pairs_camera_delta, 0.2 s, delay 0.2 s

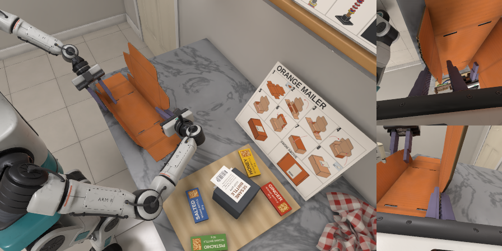R -125 -70 1087, -59 -41 70, 78 -51 36, 3. L -339 -89 1089, 56 80 23, 77 -60 21, 39. Base. Camera 1694, 0 -57 -82

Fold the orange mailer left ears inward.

R: position x=+0 y=+0 z=+0 rotation rx=+0.0 ry=+0.2 rz=-0.2 grip=-3 | L: position x=+0 y=+0 z=+0 rotation rx=-0.5 ry=+0.0 rz=+0.0 grip=+45 | base forward=+0 left=+0 turn_left=+0.0
